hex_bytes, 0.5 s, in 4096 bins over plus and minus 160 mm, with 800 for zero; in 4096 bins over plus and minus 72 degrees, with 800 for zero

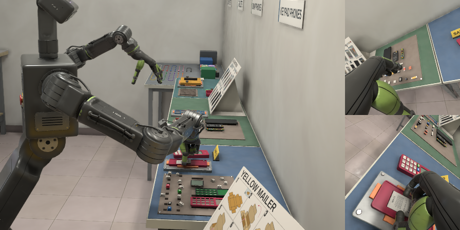R 57 609 1685, -5 100 1, 6 -1 100, 19, tips 16 22 107, 17 69 108, 6 45 62, -10 43 56, -22 42 51. L -101 361 2013, 0 100 0, -95 0 -31, 96, tips 15 12 123, 21 -106 124, 4 -106 125, -13 -107 122, -28 -104 102. Base. Camera 1505, 1 24 97, 100 -3 0

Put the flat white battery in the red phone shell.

81880C8018057FF7F5F41800800800800800800800800800800800800800800800800800800800800800000800800800800800800800800800800800800800800800800800800
